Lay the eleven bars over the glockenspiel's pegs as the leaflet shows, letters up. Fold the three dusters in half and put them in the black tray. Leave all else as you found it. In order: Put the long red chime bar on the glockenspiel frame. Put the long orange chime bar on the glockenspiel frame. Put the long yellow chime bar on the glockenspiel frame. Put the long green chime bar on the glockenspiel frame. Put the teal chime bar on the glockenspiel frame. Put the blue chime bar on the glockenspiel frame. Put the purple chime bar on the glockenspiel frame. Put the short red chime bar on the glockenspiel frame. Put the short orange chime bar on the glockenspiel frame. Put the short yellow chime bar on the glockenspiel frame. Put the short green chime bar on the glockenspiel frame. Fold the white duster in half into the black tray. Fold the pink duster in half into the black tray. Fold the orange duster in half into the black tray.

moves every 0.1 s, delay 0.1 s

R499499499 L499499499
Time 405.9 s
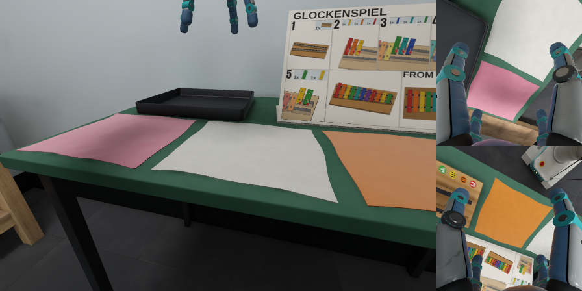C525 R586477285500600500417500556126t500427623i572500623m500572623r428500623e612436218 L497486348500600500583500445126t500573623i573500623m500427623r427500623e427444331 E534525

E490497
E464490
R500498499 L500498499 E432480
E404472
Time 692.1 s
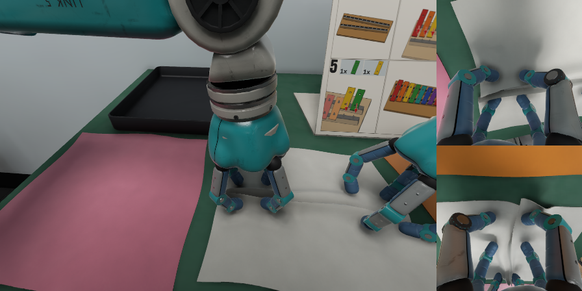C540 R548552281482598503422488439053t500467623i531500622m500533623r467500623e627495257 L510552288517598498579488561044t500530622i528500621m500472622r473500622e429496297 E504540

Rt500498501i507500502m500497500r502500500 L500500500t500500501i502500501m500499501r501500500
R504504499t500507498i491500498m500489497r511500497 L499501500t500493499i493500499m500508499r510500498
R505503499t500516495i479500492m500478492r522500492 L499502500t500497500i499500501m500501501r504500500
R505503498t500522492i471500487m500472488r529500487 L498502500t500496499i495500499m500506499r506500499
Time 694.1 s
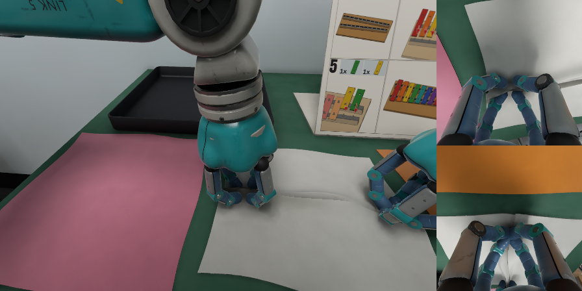C540 R551554281482598503422488439001t500493617i505500617m500507617r495500617e629495254 L506553288517598498579488561012t500514621i511500620m500489621r488500620e426496296 E504540

R503502498i485500491 L499501499t500487492i479500486m500521486r519500487
R503503498t500508496i485500490 L498501499t500487492
R503503498r515500491 L498501499
Rm500483489r515500490 L499502499
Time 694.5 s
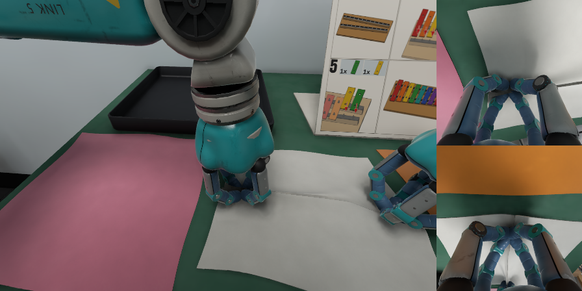C540 R552554281482598503422488439000t500493617i505500617m500507618r495500617e629495254 L506553288518598498579487561006t500510620i510500619m500491619r492500619e425496296 E504540

R503502497i484500489
Rt500509495r516500489
R503503498
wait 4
R502502498
L499503499
hold
hold
R502501498499500499500m500482488 L499501499
R502498498 L499499499
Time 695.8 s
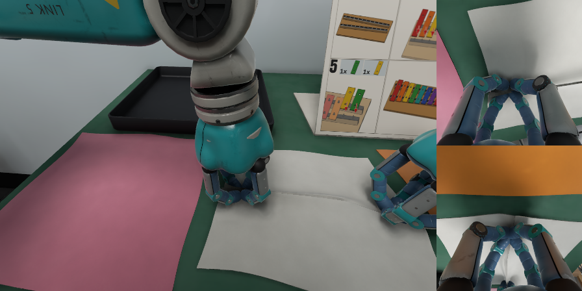C540 R552554281482598503422488439000t500493618i505500618m500507618r495500618e630494253 L506553288518598498579487561006t500510620i510500619m500491619r492500619e425496296 E504540

R502496498 L499496499
R501493499t500510494i483500488 L499493499
R500491500 L499490500
R500490500r517500489 L500489500
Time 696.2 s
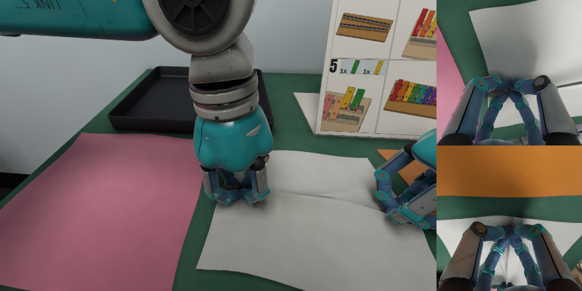C540 R553552280483598502422488439001t500493619i505500618m500507619r495500618e630493254 L506552288517598497579488561006t500510620i510500620m500491620r492500619e425496296 E504540

R499490499t500495504i506500505m500505504r494500505 L501490499
R499493499t500497504i504500505m500503504r495500505 L500493499
Rm500502504r497500505
Rt500502502i499500502m500498502r501500502
